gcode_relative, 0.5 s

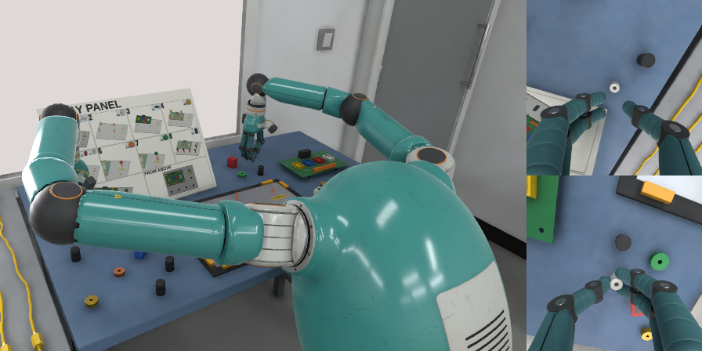R 636 -113 48, 1 1 -100, -34 94 1, 4, tips 0 -11 145, 12 9 146, -12 10 147. L 505 467 64, 1 0 -100, -34 94 -1, 21, tips 0 19 146, 12 -18 146, -12 -18 147. Base. Camera -380 619 623, 70 -54 -46, -58 -81 8

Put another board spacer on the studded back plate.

T1 G91 G1 X-71.9 Y71.2 Z22.3 A-0.3 B0.2 C0.0 S0.0
T2 G91 G1 X0.0 Y0.0 Z0.0 A0.0 B0.0 C0.0 S20.5
